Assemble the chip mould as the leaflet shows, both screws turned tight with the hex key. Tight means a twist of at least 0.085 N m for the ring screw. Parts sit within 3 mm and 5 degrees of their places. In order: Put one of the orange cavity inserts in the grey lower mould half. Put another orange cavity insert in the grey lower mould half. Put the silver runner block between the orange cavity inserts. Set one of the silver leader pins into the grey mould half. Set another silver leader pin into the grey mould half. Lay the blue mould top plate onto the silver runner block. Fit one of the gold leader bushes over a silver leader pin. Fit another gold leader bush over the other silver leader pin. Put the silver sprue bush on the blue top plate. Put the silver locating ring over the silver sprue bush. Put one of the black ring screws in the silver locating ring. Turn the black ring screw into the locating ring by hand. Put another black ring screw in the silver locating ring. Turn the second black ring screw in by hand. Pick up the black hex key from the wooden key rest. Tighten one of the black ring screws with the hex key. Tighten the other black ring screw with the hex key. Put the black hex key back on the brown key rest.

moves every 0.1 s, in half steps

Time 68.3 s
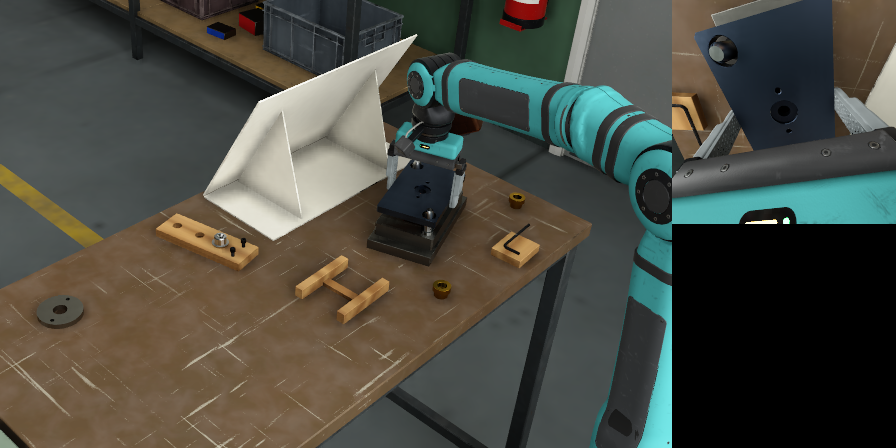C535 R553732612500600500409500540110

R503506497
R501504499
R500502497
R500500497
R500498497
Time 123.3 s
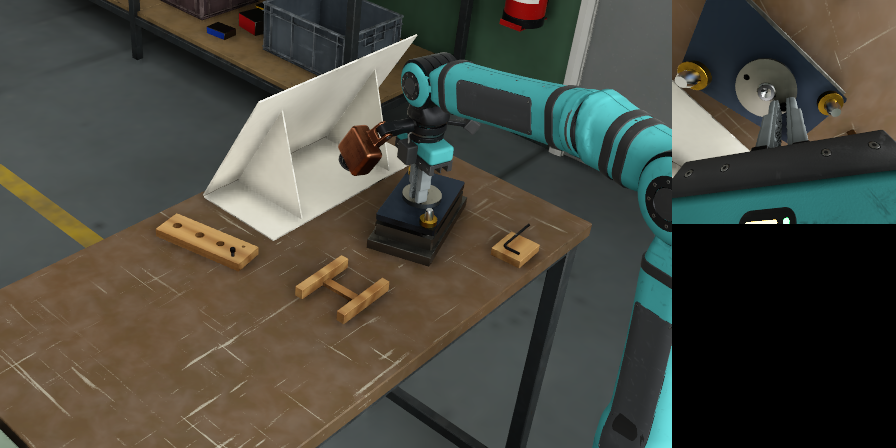C535 R551729606501600500539500408008

R500500497501638501500
R500500497501638501500
R500500497501638501500
R500500497500638500500
R500500497500636500500
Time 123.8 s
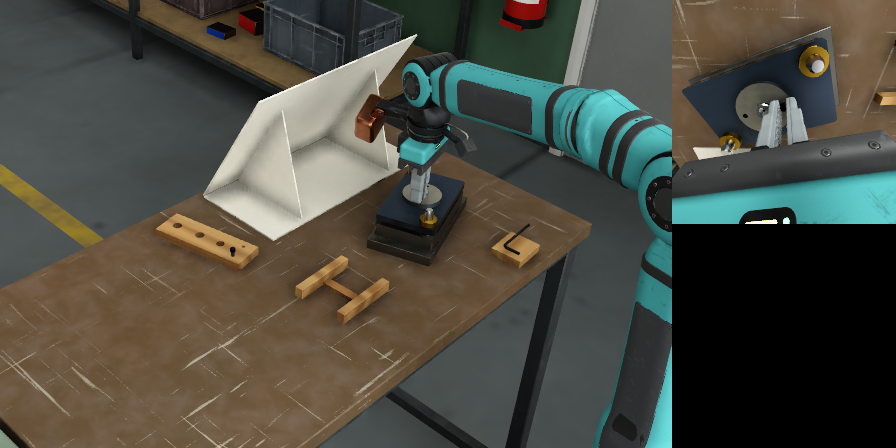C535 R551729606500600500442500418008

R500500497500636500500
R500500497501636499500
R500500497501638499500
R500500497500638500500
R500500497500638500500
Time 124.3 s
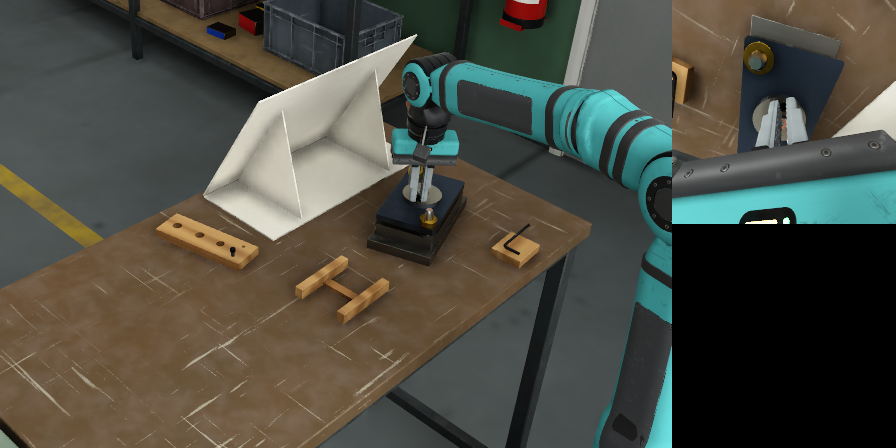C535 R551729606500600500400500506008

R500500497500638500500
R500500497500638500500
R500500497500636500500
R500500497500636500500
R500500497499636499500
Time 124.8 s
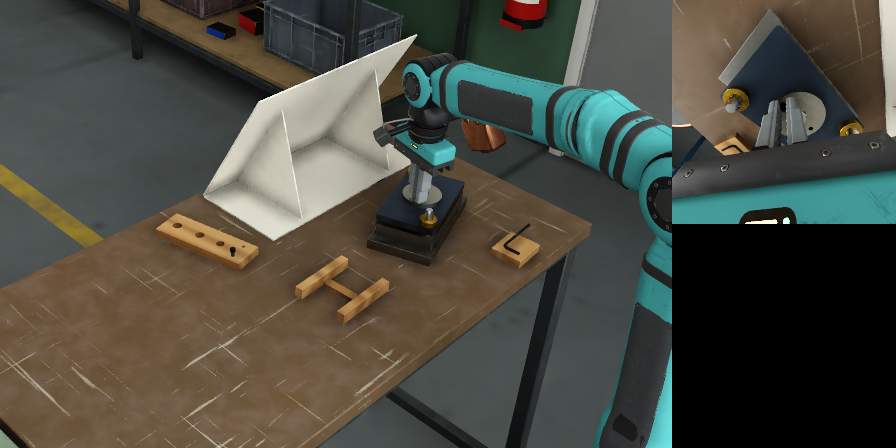C535 R551729606500600501452499588008

R500500497500638500500
R500500497500638500500
R500500497499630501500
R500500497499592501500
R500500497499548501500
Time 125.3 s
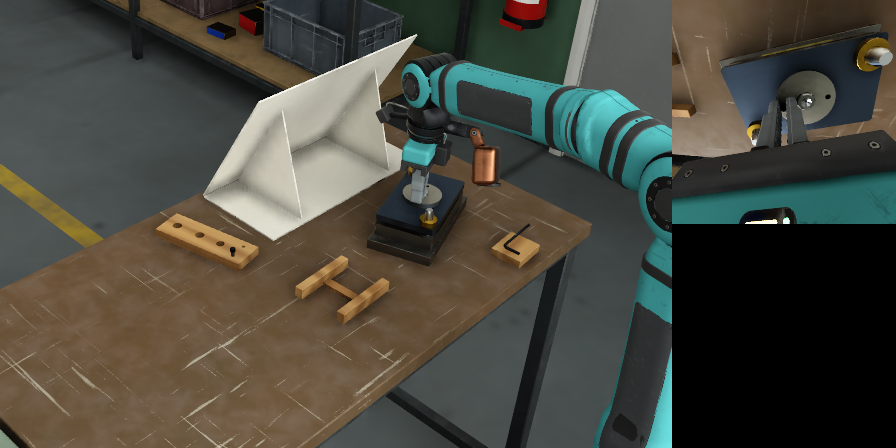C535 R551729606500600500544500590008

hold
hold
hold
R501496499500500500510
R501494499500492500508
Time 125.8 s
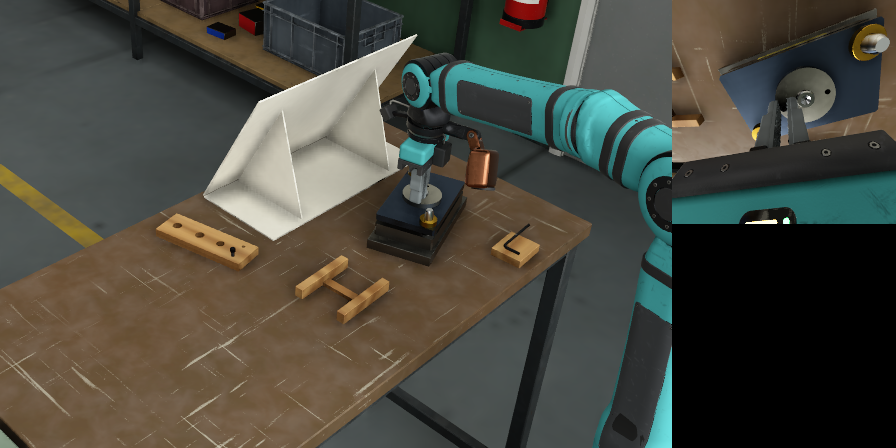C535 R551729605500600500549500587017

R503494500500456500500
R503496500500412500500
R501496499500380500500
R500496497500368500500
R500496497500366500500
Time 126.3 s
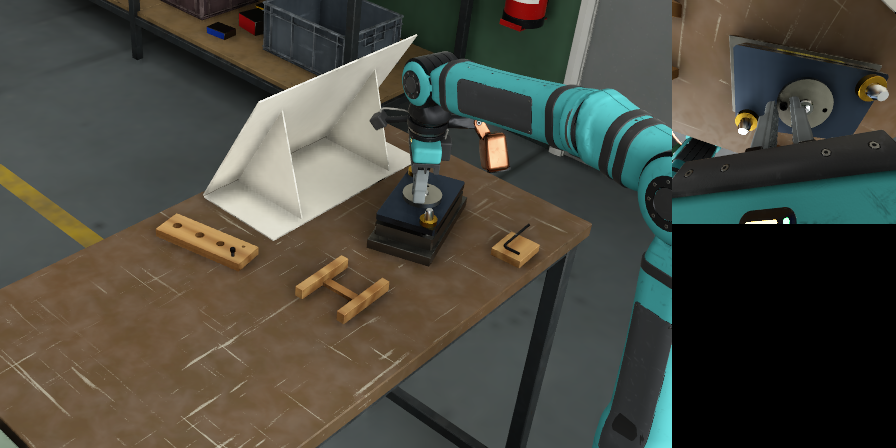C535 R551729606500600500491500600016

R500498497500364500500
R500498497501364501500
R500498497501364501500
R501498496501366501500
R503498497501366501500
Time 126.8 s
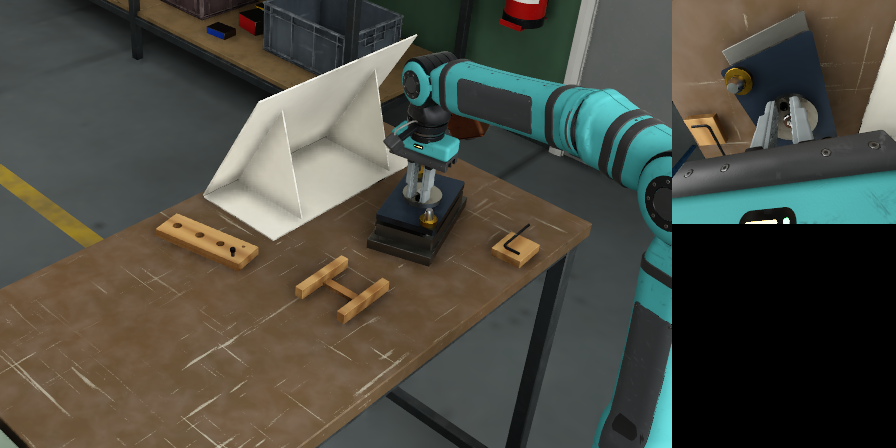C535 R551729606500600500411500546016

R501498499500366500500
R501496499500364500500
R500496497500364500500
R500496497501364501500
R500498497501366501500
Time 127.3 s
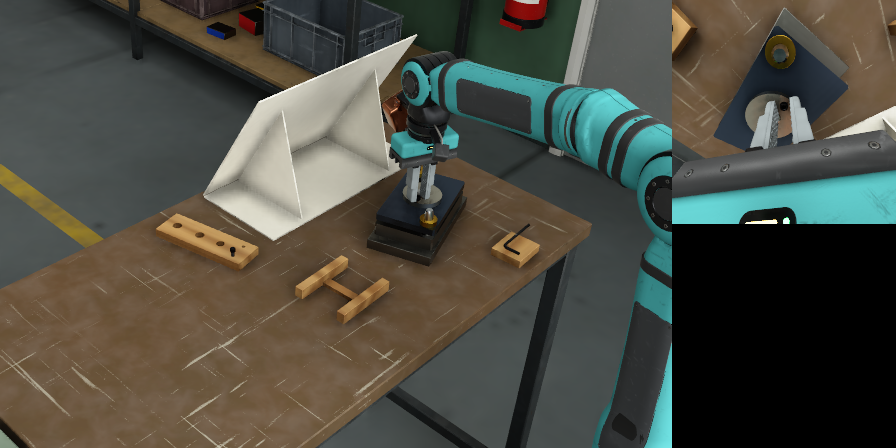C535 R551729606500600500414500449016

R501498499501366501500
R501498499500366500500
R501496499500364500500
R500498497499364501500
R500498497499364501500
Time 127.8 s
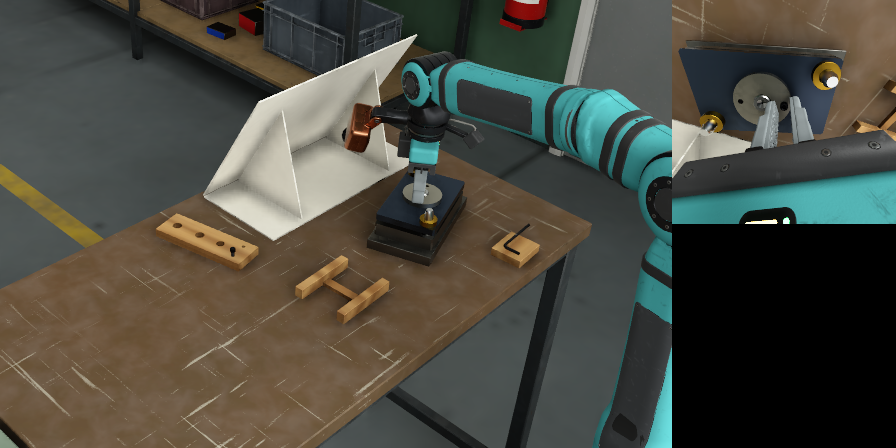C535 R551729606500600500497500400016

R501498499500366500500
R501498499500366500500
R501496499500366500500
R500498497499364499500
R500498497499364499500
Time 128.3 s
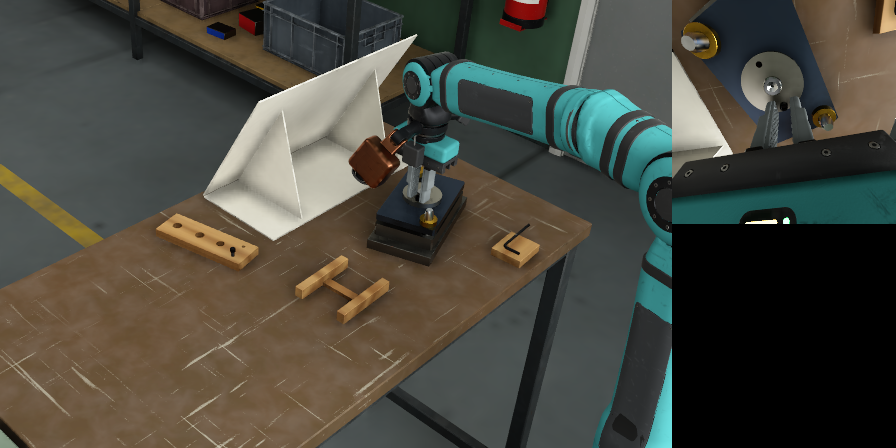C535 R551729606500600500583500444016

R500498497500372500500
R501500499500410500500
R501500499500454500500
hold
R500500497
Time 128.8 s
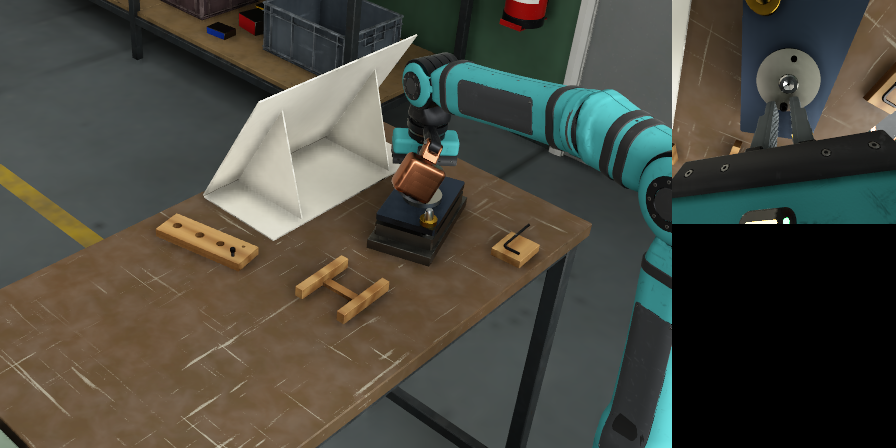C535 R551729606500600500600500501016

hold
R500498497500500500484
hold
hold
hold
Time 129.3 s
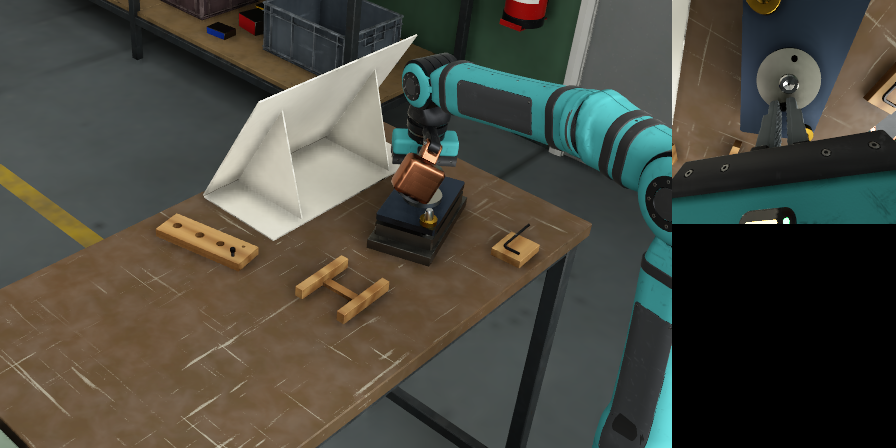C535 R551729606500600500600500501008

R501498499500524500500
R501498499500568500500
R501498499500608500500
R501498499500628500500
R501498499500634500500
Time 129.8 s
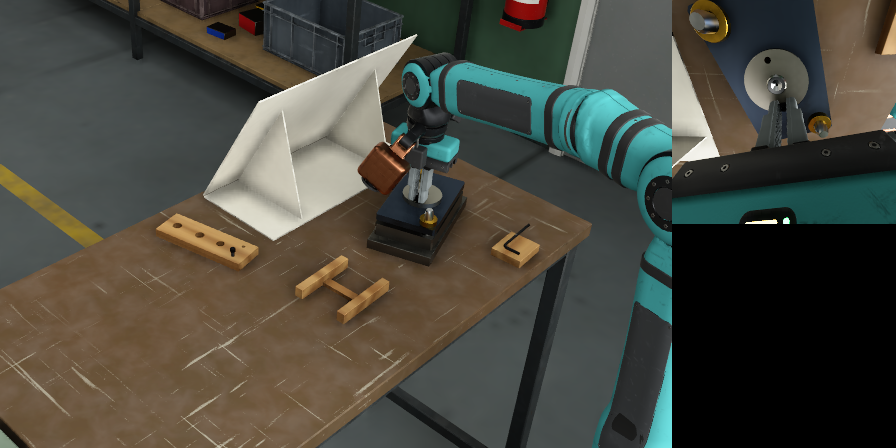C535 R551729606500600499582500443008

R501498499501634499500
R501496499501634499500
R501496499503634500500
R501496499503636500500
R501496499503636500500
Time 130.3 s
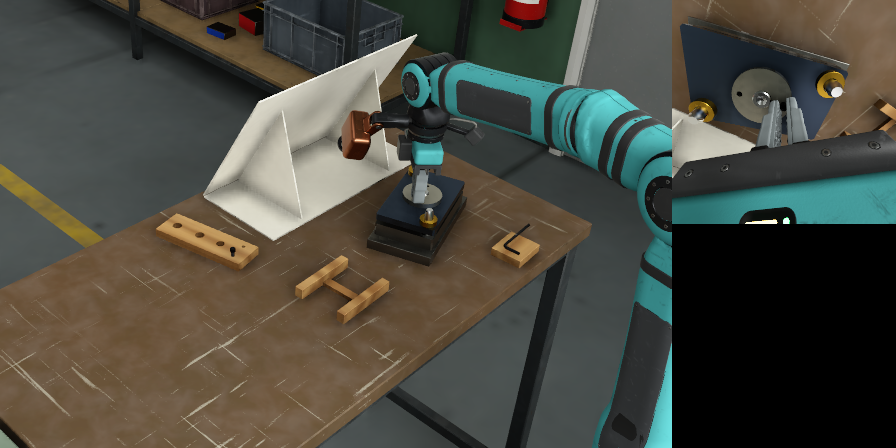C535 R551729606500600500496500400008

R501498499500636500500
R503498497500634500500
R503498497500634500500
R503498497501634499500
R501498496501636499500
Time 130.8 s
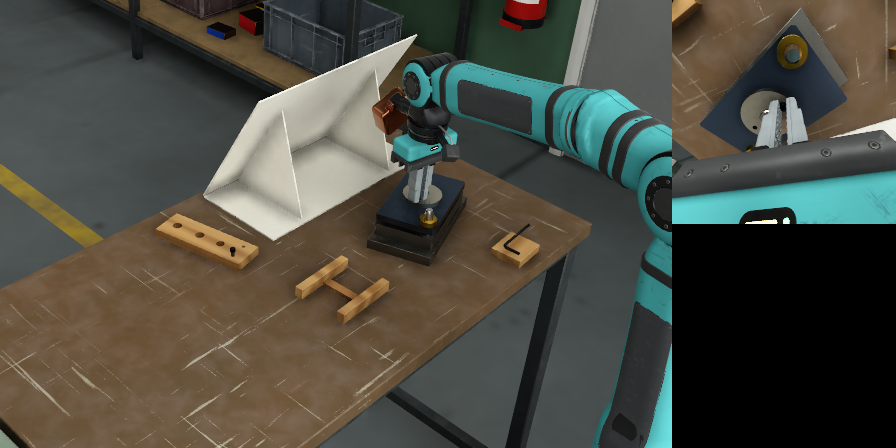C535 R551729606499600500414500449008

R501498496500636497500
R501498496499636499500
R501498496499634499500
R501498496500636500500
R501498496500636500500
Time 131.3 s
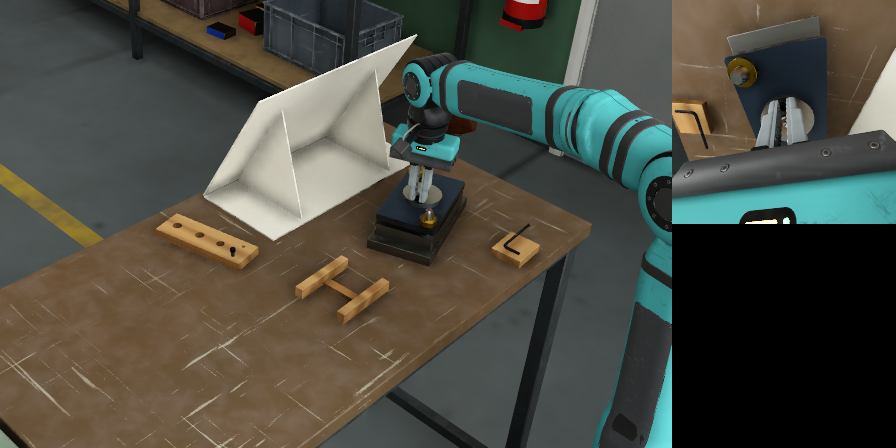C535 R551729606500600500411500546008

R500498497500636500500
R500498497499634499500
R500498497499634499500
R500498497500634500500
R500496497500634500500
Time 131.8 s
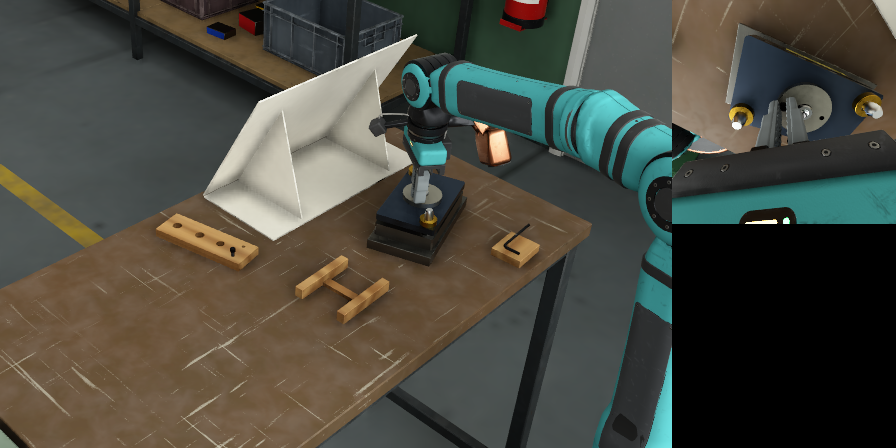C535 R551729606500600501491499600008

R500498497499636501500
R500498497499612501500
R500498497499568501500
R500498497499528501500
hold
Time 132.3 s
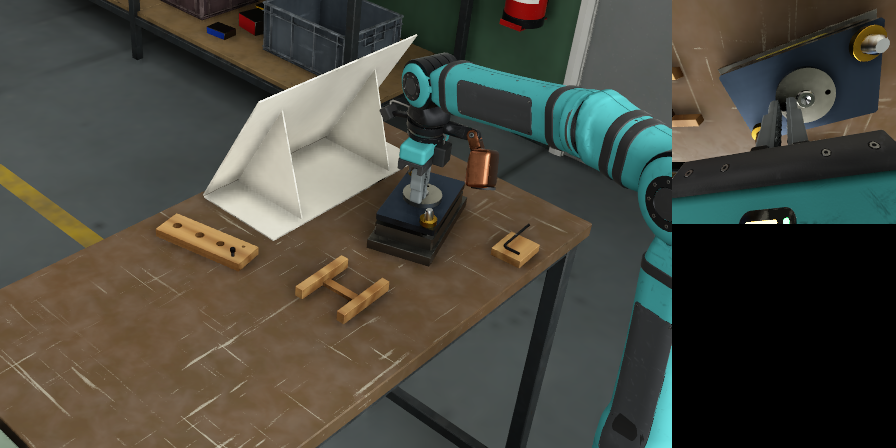C535 R551729606500600500549500587008

hold
R500498497500500500500
hold
R500496497500500500510
R500494497500500500508
R501494499500476500500
R503496500500432500500
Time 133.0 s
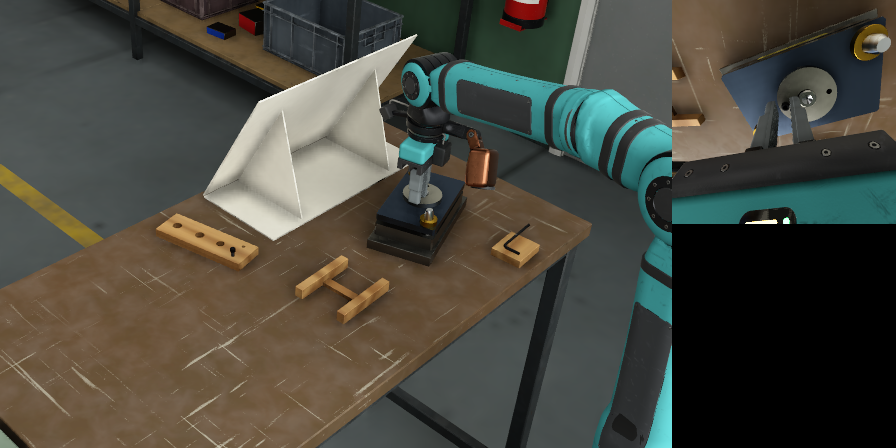C535 R551729606500600500547500588016

R501496499500392500500
R500496497500372500500
R500496497500366500500
R500498497501366501500
R500498497501364501500
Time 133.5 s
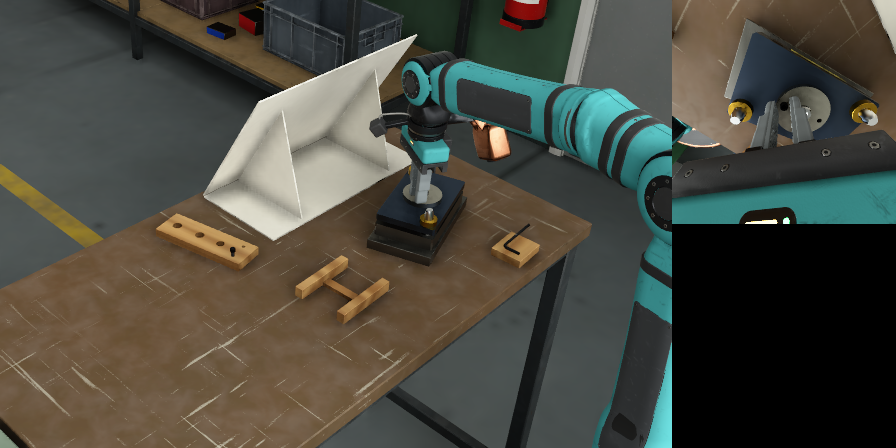C535 R551729606500600499462501593016

R503498497501364501500
R503496497501364499500
R501496499500366500500
R500496497501366501500
R500498497501366501500
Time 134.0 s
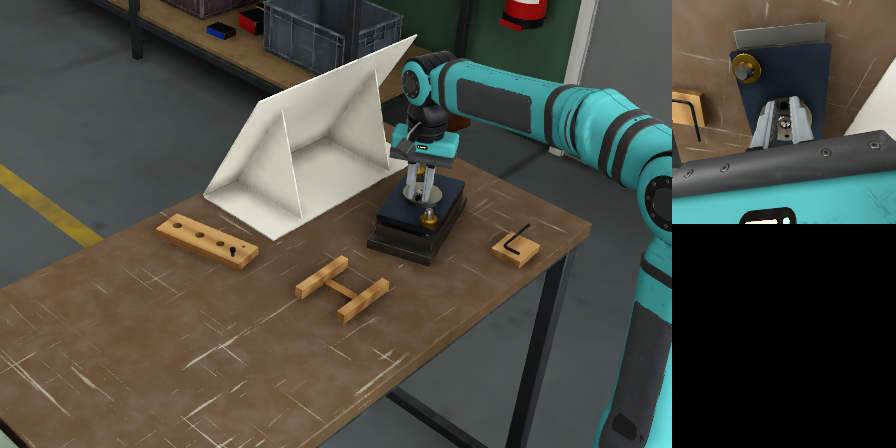C535 R551729606500600499402500517016

R500498497501364501500
R500498497500364500500
R501498499500366500500
R501498499500366500500
R501496499499366501500
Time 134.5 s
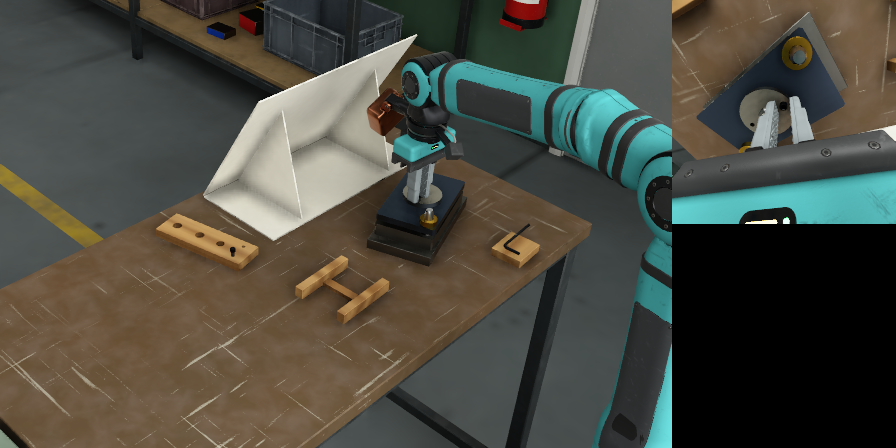C535 R551729606501600500433500426016

R500496497499364501500
R500498497499364501500
R500498497500364500500
R501498499500366500500
R501498499500366500500
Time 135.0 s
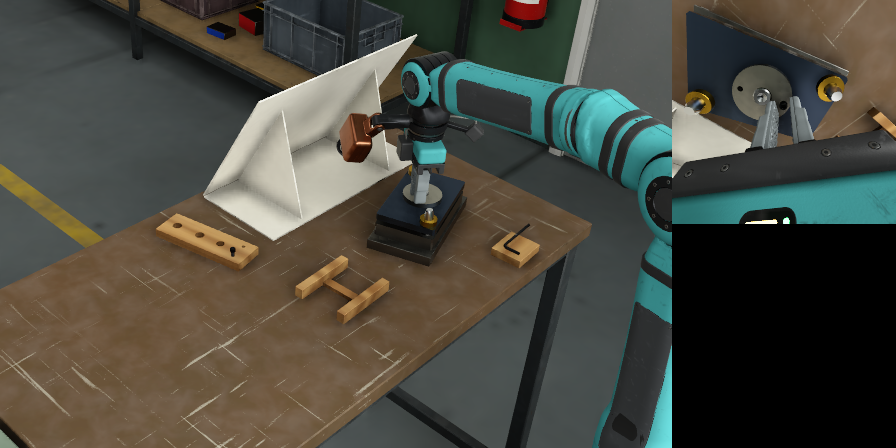C535 R551729606501600500527500404016

R501498499499366501500
R501498499499366501500
R500496497500364500500
R500496497500364500500
R500498497500388500500
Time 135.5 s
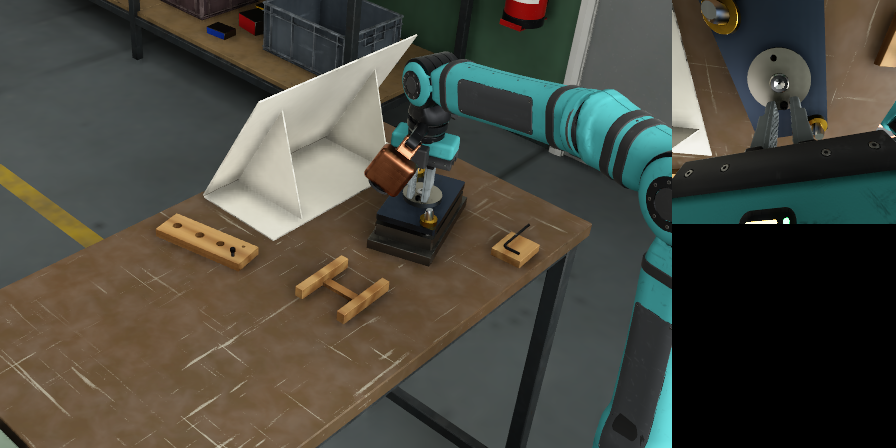C535 R551729606500600500596500471016

R501502499500432500500
hold
hold
hold
R500498497500500500484
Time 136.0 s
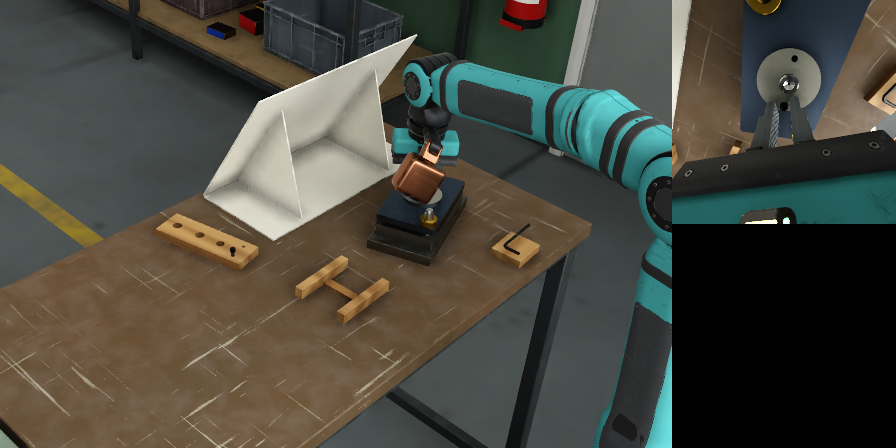C535 R551729606500600500600500501016

hold
hold
hold
R500498497500508500500
R500498497500546500500
R500498497500588500500
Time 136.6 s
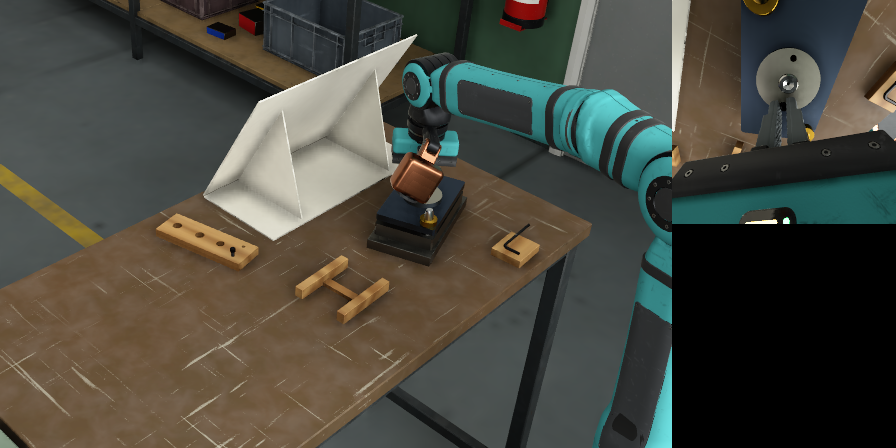C535 R551729606500600500600500494008

R500498497500620500500
R500498497500632500500
R500498497500634500500
R500498497500636500500
R500498497501636501500
